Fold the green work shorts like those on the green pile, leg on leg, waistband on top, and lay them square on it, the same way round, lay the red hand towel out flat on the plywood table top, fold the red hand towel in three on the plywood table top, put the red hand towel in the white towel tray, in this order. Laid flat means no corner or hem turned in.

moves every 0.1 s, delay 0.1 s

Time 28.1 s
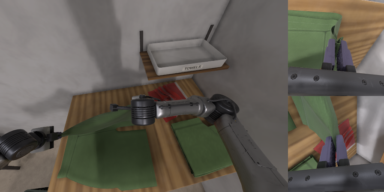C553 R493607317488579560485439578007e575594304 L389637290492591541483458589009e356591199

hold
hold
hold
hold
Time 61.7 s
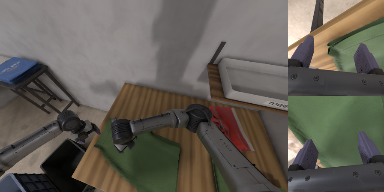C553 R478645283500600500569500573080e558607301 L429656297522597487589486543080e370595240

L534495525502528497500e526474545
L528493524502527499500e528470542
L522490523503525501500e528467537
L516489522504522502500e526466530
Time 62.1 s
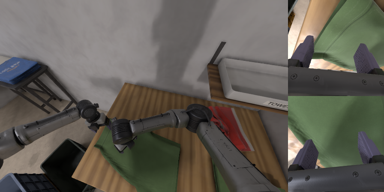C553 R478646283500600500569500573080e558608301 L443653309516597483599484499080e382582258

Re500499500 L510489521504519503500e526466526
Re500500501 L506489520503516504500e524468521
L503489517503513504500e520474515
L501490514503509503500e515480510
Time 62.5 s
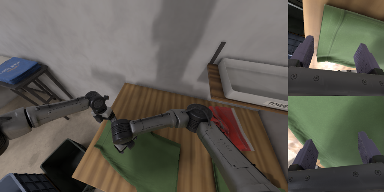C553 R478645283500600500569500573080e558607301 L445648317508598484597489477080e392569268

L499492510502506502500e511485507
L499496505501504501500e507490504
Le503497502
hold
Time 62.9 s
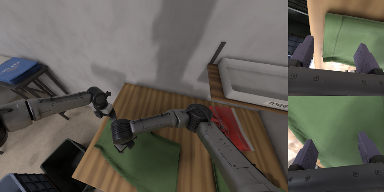C553 R478645283500600500569500573080e558607301 L445646319505599486595491471080e395564270

hold
L500500500
R498500500500502500497 L500500500500500500497
R491501498501508500500 L500502500
R483503496502513500500 L500504500
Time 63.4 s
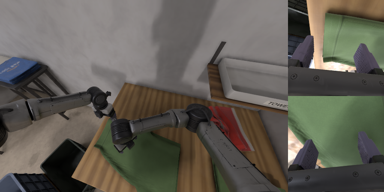C553 R477645283500600501573499569080e556608301 L445646319505599486595491471080e395565270

R479504495502515500500 L499505500
R479504496501516500500 L499505500500500500491
R480504498501516500494 L500506500
R480504499502516500491 L501505500500500500497
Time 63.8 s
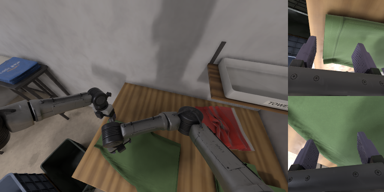C553 R468647282501600503587498550071e546610298 L445649320505599486595491471071e396566270

R479504500502516501500 L500505500
R479504500502516501497 L500505500500500500496
R479505502502516500500 L500505499
R479505503502516500497 L500505499500499500497
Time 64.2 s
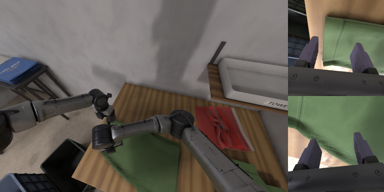C553 R458649282502600506596497527065e537612295 L445651319505599486595491471064e396568270

R479505504502516501500 L500505500
R479505504502516501497 L500505500500500500497
R478506505502516501500 L500505500
R477507506501516501496 L499505500500500501497
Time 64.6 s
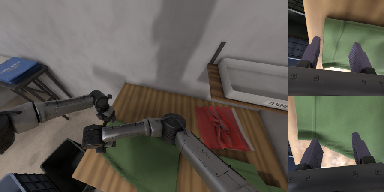C553 R449652284503600508600497502059e528614291 L445653319505599486595491471058e396569271

R477507506501516502500 L499505500
R477507506502515502497 L500505501500500500497
R477508507502515501500 L501505500
R479507506502514501500 L500504500
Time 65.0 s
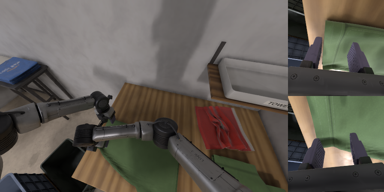C553 R439655287503600509598499478052e519614286 L445655319504599485596492472052e397570271

R487504503501509501500 L500503500
hold
L501500500
hold
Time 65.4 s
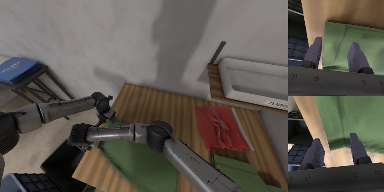C553 R436656288503599510596500471052e516614284 L445656319505599485595491472052e397571271

R500501501 L500500500
R502505502 L502505500501500502500
R505510502 L505510501502500503500
R507511502e505503502 L507511501502500503500
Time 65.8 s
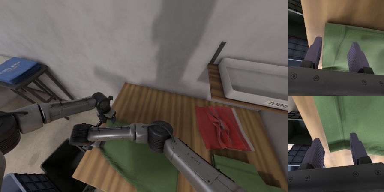C553 R437658288503599510596500471052e517615284 L446658320502599487596494471052e398572272

R506510502e505502502 L505510501502500503500
R503509502e504503501 L502510501502500504500e505508503
R501510501 L501509501502500503500e502511501
R501509500 L501509500501500502500
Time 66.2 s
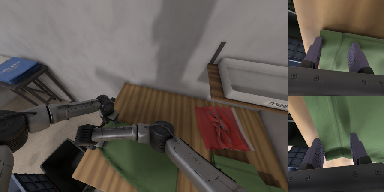C553 R438663289503599510596500471052e519617284 L447663320497599490596500471052e400575273

R501508500 L500508500
R500508500 L500508500
R500507500 L500506500
L500504500
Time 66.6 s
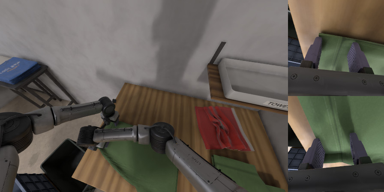C553 R438666289503599510596500471052e519618283 L447666320497599490596500471052e401577274

hold
hold
hold
R500502500 L500502499
R500503500500500500493 L500503499500500500492
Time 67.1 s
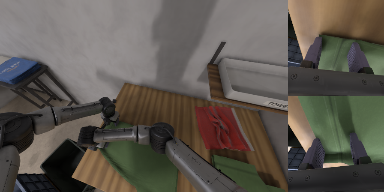C553 R438666289503600510596500471052e519618283 L447666320497599490596500471052e401578274

R501503499
R502503499500500499490 L501502499500500500490
R503503499500500499492 L502502498
R504503499500500499490 L503502498499500500490
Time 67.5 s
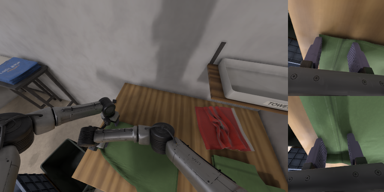C553 R438666289503600509596500471039e519618283 L448667320497599490596500472045e401578273

R504503499 L503502498499500500490
R504503498500500499495 L502502498500500501490
R505503498 L502502498
R505503498501500500493 L503502498500500500491
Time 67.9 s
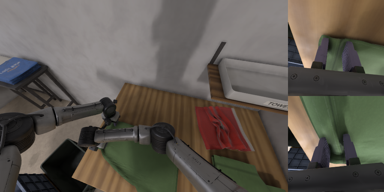C553 R439666289503600509596500471029e520619283 L449667320497599490596500471030e402578274

L503502498
R504503498500500499494 L503502498500500500494
R504503498 L503502498
R505504498500500499493 L504502498500500500493
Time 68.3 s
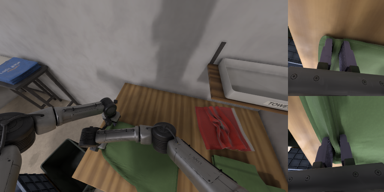C553 R440666288502599510596501471017e521619284 L449667319497599490596500471017e402578274

L504502498
R505503498500500499494 L504502499500500500494
R505503498 L504502499
R505504498500500499494 L504502499500500500494
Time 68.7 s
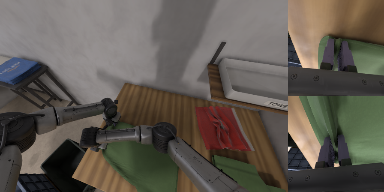C553 R441666288503599510596501471011e522619284 L450667319497599490596500471012e403578274

R505504498500500499494 L505502498500500500494
R505503498499499499495 L505502498500500500494
hold
R503504498500500500500
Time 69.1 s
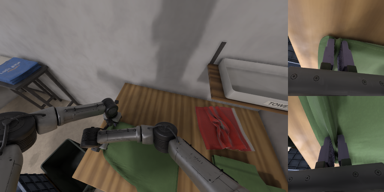C553 R442666288503599510596500471011e523620284 L451667319496599490596501472011e403578274

hold
R503503498500500499500
hold
hold
R503501498 L503499499
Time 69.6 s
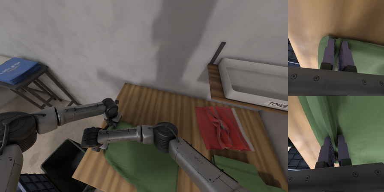C553 R442666288502599510596501471011e523620284 L451666319496599490596501472011e403578274

R504497498 L504496499
R505494498 L505493499
R504491498 L504491499
R503490499 L503489500
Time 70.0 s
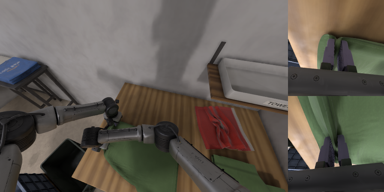C553 R444664287503599510596500471011e524619286 L453664318496599490596501472011e403576275

R502490499 L503490500e501492501
R503491499 L503491499e501493501
R503492499 L503493499e500493500
L502496500
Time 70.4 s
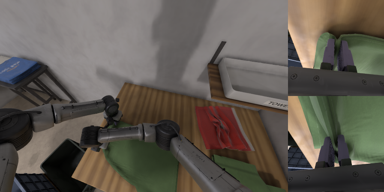C553 R445660287503599510596500471011e525618287 L454659318496599490596501471011e403573275

hold
L500500500
hold
R499501500 L499501501
R497505501 L497505501
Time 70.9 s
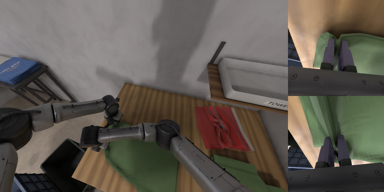C553 R445660287503599510596500471011e525618287 L454659318496599490596501471011e403573275

R496510501 L495510501
R495512501 L494512502
R495510501 L495511502
R495508502 L496508502
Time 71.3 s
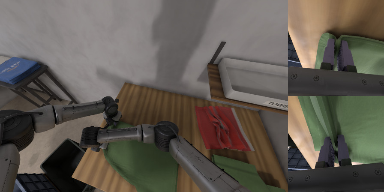C553 R443664287503599510596500471011e523619285 L452664319497599490596500472011e403576275

R495505502500500500509 L497506501
R495503501
R495501501500500500510
R495501501
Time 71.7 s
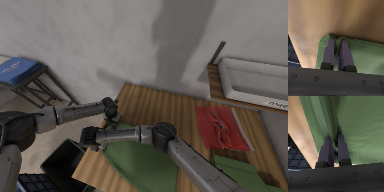C553 R441665288504599510596499471017e521619284 L451665319497599490596501472011e403577274

R495500501500500501514
R495500501
R496500502500500500512
R496500502
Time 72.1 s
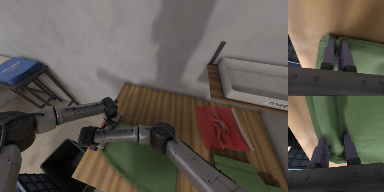C553 R439666289503599510596500471039e519619283 L451665319497599490596501472011e403577274

R496500501500500500512
R496501501
R496500501500500500512
R496500501
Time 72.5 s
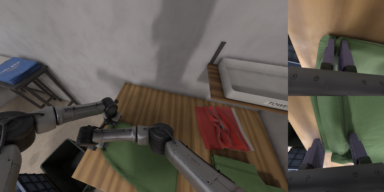C553 R437666289503599510596500471060e517618282 L451665319497599490596501472011e403577274

R497500501500500500508
R497497499499500499500
R496493497497500498506
R496492496496500498500
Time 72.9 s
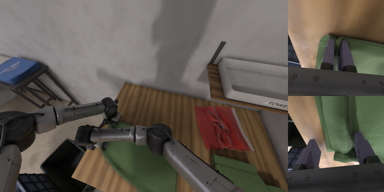C553 R435664289504600508596498471074e515617282 L451665319497599490596501472011e403577274

R497493495495500498500e493493500
R498497495496500498500 L500501500
R498501496497500498500
R498505495497500498500
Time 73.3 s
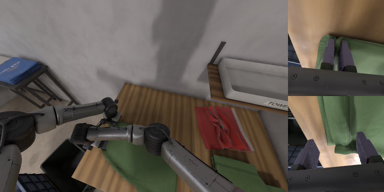C553 R434663287508600502596493471074e512615281 L451665319497599490596500472011e403577274

R499507495497500498500
R500506497
hold
hold
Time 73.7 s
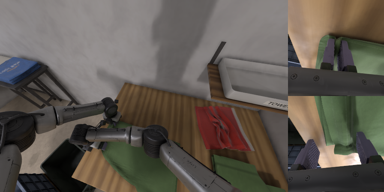C553 R434665286509600499595491471074e511616279 L451665319497599490596501472011e403577274

hold
R501505500501500499500
R502510499
R501508498501500500500
hold
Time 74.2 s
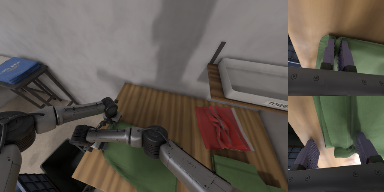C553 R434667286510600500595491471074e511617279 L451665319497599490596501472011e403577274

hold
R502504498500500499494
R503504498499500498488
R504504498499500497500
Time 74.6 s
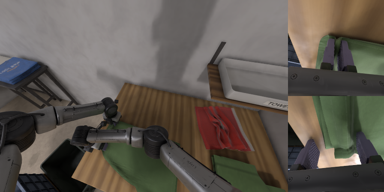C553 R435667286509600501595492471074e512617279 L451665319497599490596501472011e403577274

R506504497499500497482
R507504497
R508504497499500497484
R507504497499500496500
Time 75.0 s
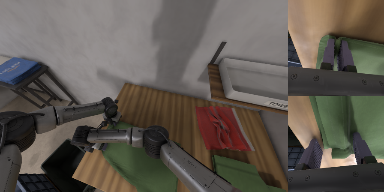C553 R436667285510599500595490471053e513617279 L451665319497599490596501472011e403577274

R507504497499500496490
R508504497499499496490
R508504497499499495494
R508504497499500495500
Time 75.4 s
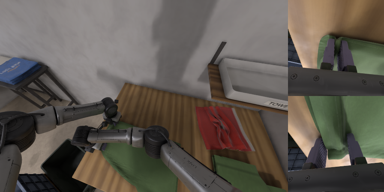C553 R437667285513599499595487471038e512617279 L451665319496599490596501472011e403577274

R508504497499500495492
R509504497498500494500
R509504497498500494493
R509504497499499495500
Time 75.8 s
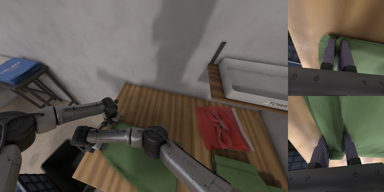C553 R438667284519598497594481471027e511617279 L451665319496599490596501472011e403577274

R508504497499499497493
R508504497
R508503498500500498490
R508503498500500498490
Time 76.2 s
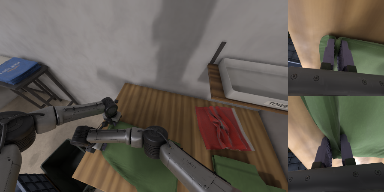C553 R440667284521598497594479472015e512617279 L451665319496599490596501472011e403577274

R506502498500500499494
R504502499500500499495
R503502499
hold
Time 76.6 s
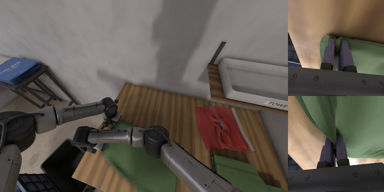C553 R442667284523597497593477472007e513617279 L451665319496599490596501472011e403577274

hold
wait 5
R503499499500500501500 L502498499
R504495498501500502500 L504494499
R505491499501501503500e509496509 L505492499
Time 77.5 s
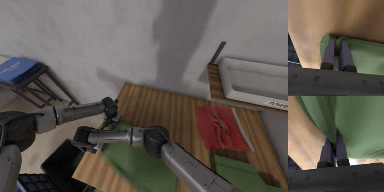C553 R442666283522598498594478472006e514618280 L451665319496599490596501472011e403576274

R505488499501500503500e510492512 L505491499
R504487500502500503500e509492511 L505490499
R504488499501500503500e508493510 L505490499
R504489499501500502500e507494508 L505491498
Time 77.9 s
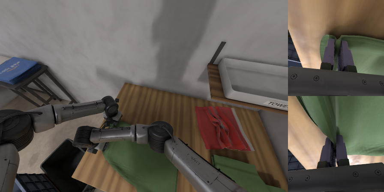C553 R444661283517599500594483471006e518614285 L453661318496599490596501472011e403574274

R503492499501500502500 L504493499
R501495500 L501496500
R500498500 L500499500
hold
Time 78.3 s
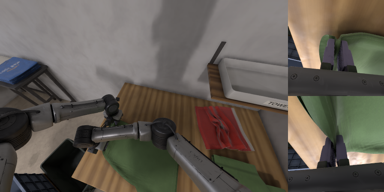C553 R445658283515599501595486471006e520614287 L454658318496599490596501472011e403572275

hold
hold
R508490497501500501500e509490510 L509490498
R516480495502500502500e517478520 L518480495
R521476495501500502500e520475522 L523475495
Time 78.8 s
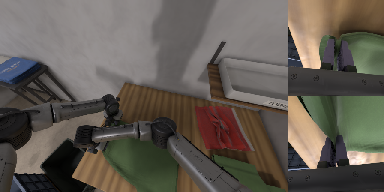C553 R447655282514599502595488471006e524609291 L457655317496599490596501472011e404570275

R521477494501500502500e519482517 L522476495
R520477493501500502500e519479516 L520478494
R519478493501500502500e518479514 L521479494
R520479494502500502500e517485511 L522478495
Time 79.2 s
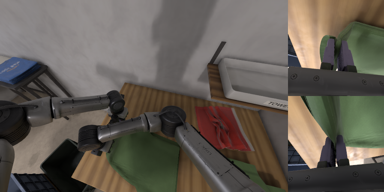C553 R456645279510599504595491471006e532600298 L466645314496599490596501471011e408564277

R520480494502500502500e517482511 L521479495
R519480494501500502500e517476512 L521480494
R519480494501500502500e518481510 L521480495
R520481494501500502500e517489507 L521482494
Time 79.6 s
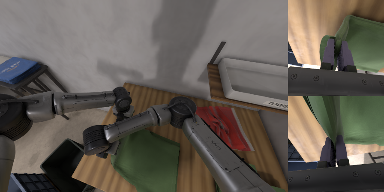C553 R465636277507600507596496471006e539592303 L476636312496599490596501472011e413559278

R519483494 L519483494
R512490496 L512490497e509492502
hold
R499500500
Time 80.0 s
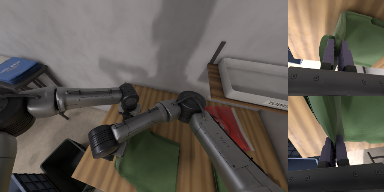C553 R471630275505600508596497471006e543589304 L482630310496599490596501471011e416555279

L499500500
hold
hold
hold
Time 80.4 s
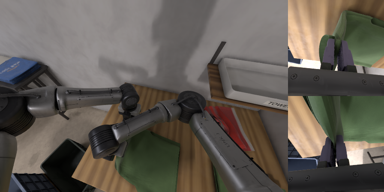C553 R471630275505600507596497471006e543590304 L482630310496599490596501472011e416555279

hold
hold
L500500501 B499501499
R499500501500499500500 L498500502 B498502497
R497500502 L496500502500499500500 B497502494
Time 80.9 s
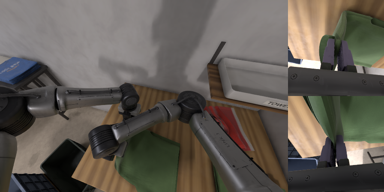C553 R471630275505600507596497472006e543590304 L482630310496599490596501472011e416555279

R496500502500498500500 L495500503500498500500 B496501492
R497500503 L494500504500498500500 B495502490
R496500503500498500500 L493500505500498499500 B494504489
R492499504500497500500 L489500506500497500500 B493504487
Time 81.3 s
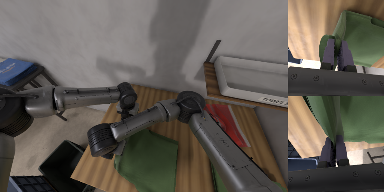C553 R469630276505600508597497474006e542589304 L479630312497599490597500474011e414556278

R491499504500497501500 L488499506500497500500 B492503485
R494500505500497500500 L490500506500497500500 B491504483
R494500506500496500500 L489500507500496500500 B490505482
R489500505501496500500 L484500507501496500500 B489505481
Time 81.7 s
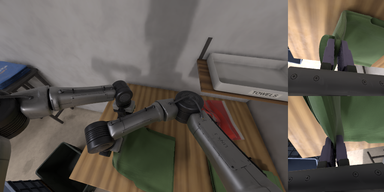C553 R466630278505600508598497479006e540589304 L474630315497599489598500480011e411557277

R488500505501496500500 L483500507501496500500 B489504479
R490500506500495500500 L484500508500496500500e492498496 B488504478
R491499507500495500500 L485499509500495500500e493497496 B488505478
R487499506500496501500 L482499508500495500500 B487505477
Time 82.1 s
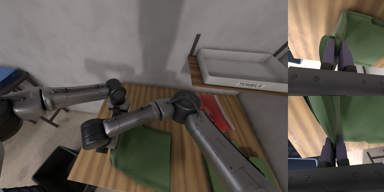C553 R462630281505600509599497486006e537588303 L467630318498599489599500486011e407556275

R484500506500496501500 L478500507500495500500 B487504476
R487500506500495500500 L480500506501495500500 B486504476
R488500506500495500500 L482500507501496500500 B486504476
R486500505500495500500 L480500507500496500500 B486504477
